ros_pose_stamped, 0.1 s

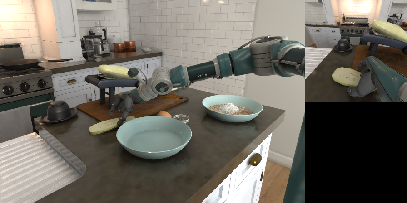R 700 -150 36, 17 56 -81, 98 -21 7, 39, tips 15 9 125, 15 83 127, 7 44 73, -10 40 65, -22 39 59. Camera 92 257 362, 67 -66 -35, -70 -71 -2
pose: {position: {x: 0.7000, y: -0.1501, z: 0.0361}, orientation: {x: -0.733, y: -0.608, z: -0.257, w: 0.166}}
gripper: {position: 0.0391}
thumb: {thumb_x: 0.0154, thumb_y: 0.0091, thumb_z: 0.1254}
index: {index_x: 0.0155, index_y: 0.0828, index_z: 0.1265}
middle: {middle_x: 0.0065, middle_y: 0.0435, middle_z: 0.0733}
ring: {ring_x: -0.0101, ring_y: 0.0400, ring_z: 0.0652}
little: {little_x: -0.0215, little_y: 0.0392, little_z: 0.0589}

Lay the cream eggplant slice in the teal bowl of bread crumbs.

pose: {position: {x: 0.7001, y: -0.1499, z: 0.0327}, orientation: {x: -0.733, y: -0.607, z: -0.257, w: 0.166}}
gripper: {position: 0.0504}
thumb: {thumb_x: 0.0146, thumb_y: 0.0018, thumb_z: 0.1242}
index: {index_x: 0.0149, index_y: 0.0914, index_z: 0.1252}
middle: {middle_x: 0.0062, middle_y: 0.0437, middle_z: 0.0746}
ring: {ring_x: -0.0099, ring_y: 0.0400, ring_z: 0.0657}
little: {little_x: -0.0212, little_y: 0.0391, little_z: 0.0596}
